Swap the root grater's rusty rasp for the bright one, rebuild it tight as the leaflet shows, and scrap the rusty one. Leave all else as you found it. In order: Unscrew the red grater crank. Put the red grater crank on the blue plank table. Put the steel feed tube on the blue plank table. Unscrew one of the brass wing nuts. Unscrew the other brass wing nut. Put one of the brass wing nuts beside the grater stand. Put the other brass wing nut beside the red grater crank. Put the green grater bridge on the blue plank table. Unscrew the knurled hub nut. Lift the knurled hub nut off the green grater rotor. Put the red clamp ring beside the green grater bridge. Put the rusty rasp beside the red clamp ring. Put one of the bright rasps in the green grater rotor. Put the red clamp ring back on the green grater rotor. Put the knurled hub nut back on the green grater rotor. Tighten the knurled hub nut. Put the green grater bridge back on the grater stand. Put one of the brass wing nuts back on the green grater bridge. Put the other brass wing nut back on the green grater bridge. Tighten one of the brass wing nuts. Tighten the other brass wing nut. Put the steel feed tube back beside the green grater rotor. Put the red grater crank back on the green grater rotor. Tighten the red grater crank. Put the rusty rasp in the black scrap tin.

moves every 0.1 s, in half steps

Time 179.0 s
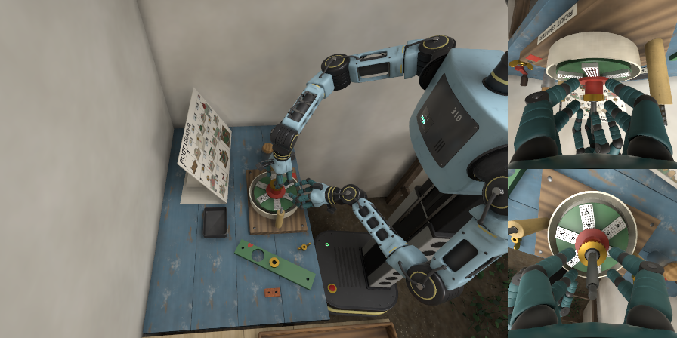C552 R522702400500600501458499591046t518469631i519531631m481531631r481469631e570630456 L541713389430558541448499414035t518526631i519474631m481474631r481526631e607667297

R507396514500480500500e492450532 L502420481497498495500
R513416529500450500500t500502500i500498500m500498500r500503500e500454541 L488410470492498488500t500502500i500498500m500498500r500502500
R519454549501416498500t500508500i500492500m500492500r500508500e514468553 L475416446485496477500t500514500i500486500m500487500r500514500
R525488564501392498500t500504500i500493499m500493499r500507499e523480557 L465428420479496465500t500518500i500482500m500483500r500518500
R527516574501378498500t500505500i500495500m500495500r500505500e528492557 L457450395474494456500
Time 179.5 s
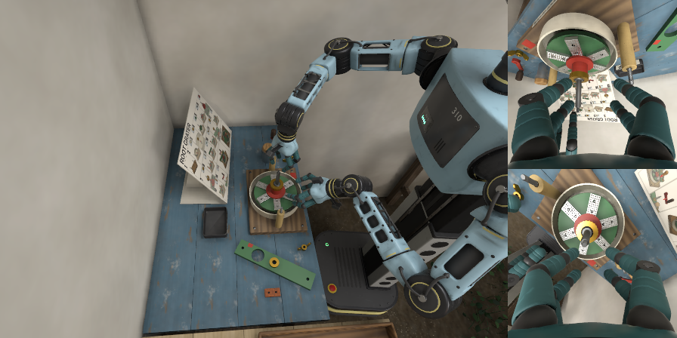C552 R525690408499600501419499559035t518474631i519525631m481525631r481475631e571621466 L537697378439571534450498413062t518540632i519462632m481462631r481538631e600661289

R530530577501372498500t500505500i500495500m500495500r500505500e534494559 L451468380471494448500
R530536577501370498500e535496555 L447482369469494443500m500496500
R530536577501370498500t500502499i500496499m500497499r500504499e538492554 L442488365468494441500
R529536578501370498500t500507498i500489497m500489497r500511497 L444500366468494441500
R529536578501368498500t500501500i500498500m500499500r500502500 L446514373470492445500
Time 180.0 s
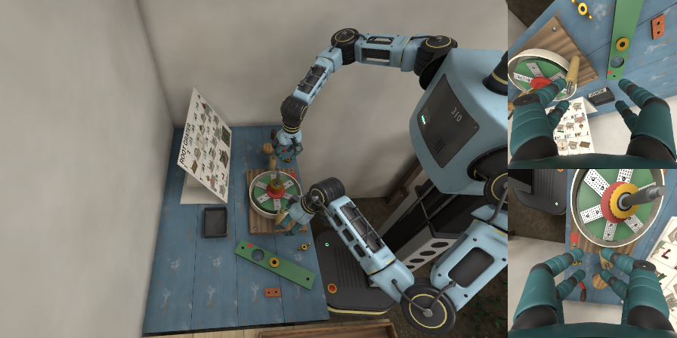C552 R531697425499600500406499467019t518482630i519517630m481517629r481484630e579620479 L526695350473595513453498412071t518544631i519456631m481456631r481544631e587650281

R530536577501368498500t500505499i500493498m500493498r500507498 L455540391475494451500
R530536577501368498500t500498502i500504502m500504502r500495502 L462566410480494461500
R530536577500370500500t500498501r500496501e538492536 L475586433486496470500
R530538577500370500500e537492533 L484598453490496481500
R530548574500374500500e531496525 L491602470493498489500
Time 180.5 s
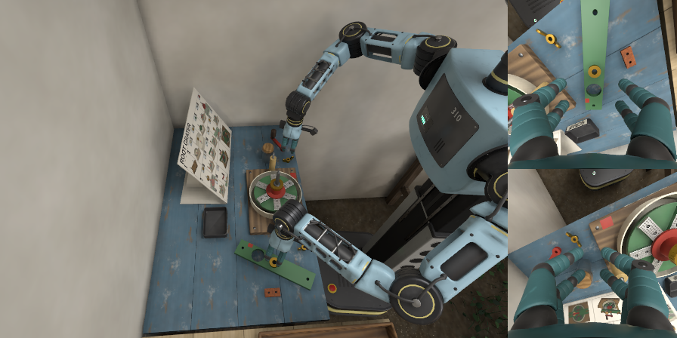C552 R537706441499600499476499403023t518480631i519520631m481519631r481481631e588618488 L519711333498600500456499410071t518544631i519456631m481456631r481544631e581648285

R528562570503382500500i500501500m500501500e523504516 L495604481494498495500
R523580557503402500500 L497598487
R517592542503426500500 L498590493
R511596527500452500500 L501566496
R507590514500474500500 L503538497
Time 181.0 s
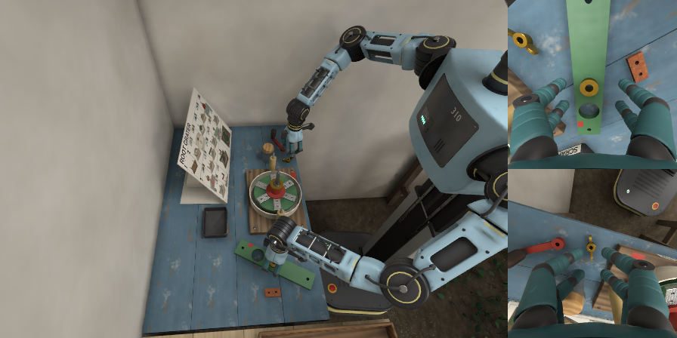C552 R541724452500600500536500407024t518480631i519520631m481520631r481480631e591622489 L518730331500600498456498410071t518544631i519456631m481456631r481544631e581652293

R506566505
L501502498500500500500
R503510497
R501500498
hold
hold
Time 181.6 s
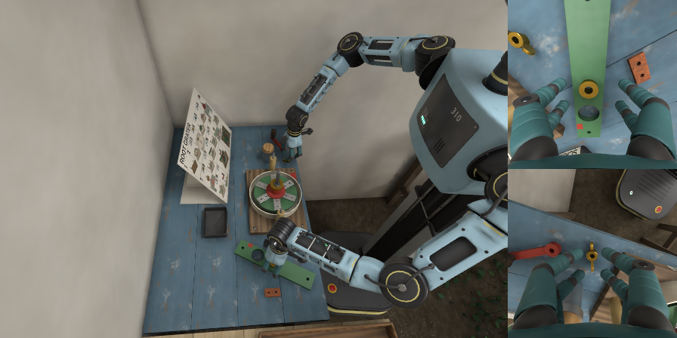C552 R541731452500600500538500408024t518480631i519520631m481520631r481480631e590626486 L518731331500600498456498410071t518544631i519456631m481456631r481544631e581652293

hold
hold
R503498497 L503500503
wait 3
L506518502503500500500
L507536504504502501500
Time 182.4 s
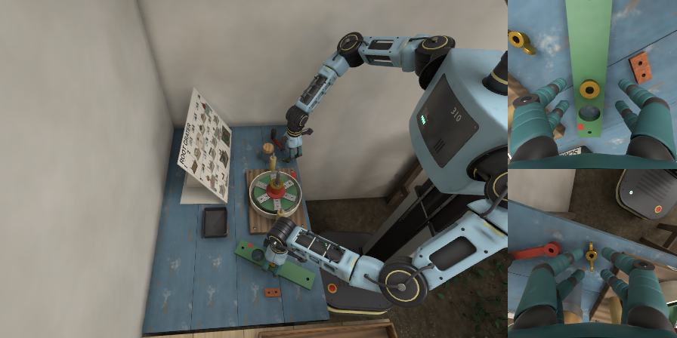C552 R542731452500600500538500408024t518480631i519520631m481520631r481480631e590626486 L519732332500600499456499410071t518544631i519456631m481456631r481544631e581652294

L507548504
L504542501
L503526503
L503512500500500500500
hold
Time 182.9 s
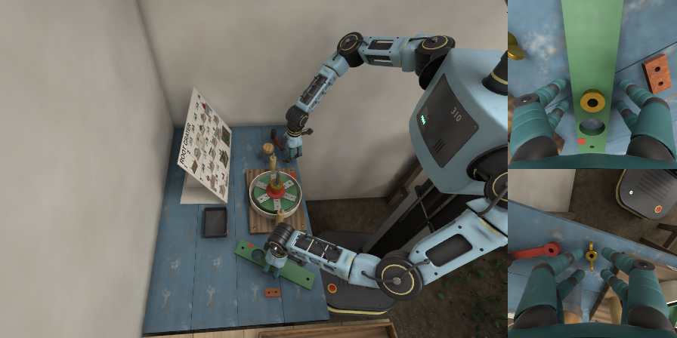C552 R541731452500600500538500408024t518480631i519520631m481520631r481480631e590626486 L519740332500600500455500411071t518544631i519456631m481456631r481544631e581654297

Lt500495500i500505500m500506500r500494500
Lt500489500i500511500m500512500r500488500
Lt500489500i500512500m500512500r500488500
Lt500499500i500501500m500502500r500498500
Lt500491498i500515497m500516497r500485497
Lt500477494i500535489m500535489r500465489
Lt500466488i500550477m500550477r500450477
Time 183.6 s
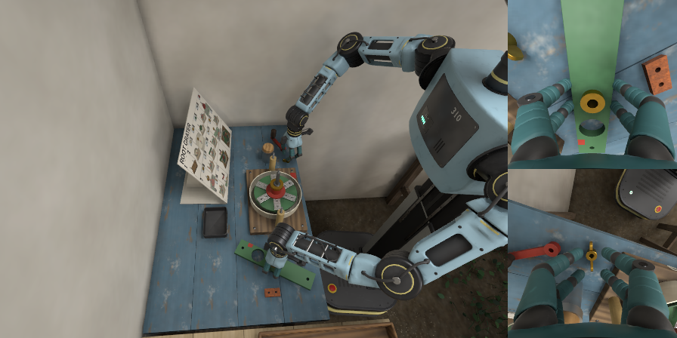C552 R541731452500600500538500408024t518480631i519520631m481520631r481480631e590626486 L519740332500600500455500411051t518533630i519466631m481466631r481533631e581654298

Lm500549477r500451477
Li500549477
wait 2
L503468500
L502438501
L502406504500502500500
L502394507500504500500
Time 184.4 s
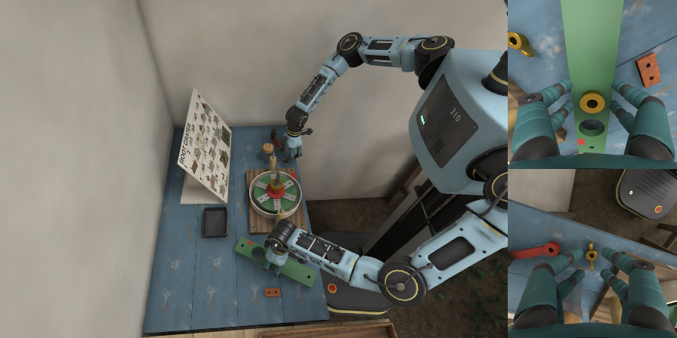C552 R541731452500600500538500408024t518480631i519520631m481520631r481480631e590626486 L519732332500600500455500411051t518533630i519466631m481466631r481533631e581653293

R503498500 L503382513500506500500
L502380523500510500500
L502380538500518500500
L503384554501526498500
L504392578501536498500
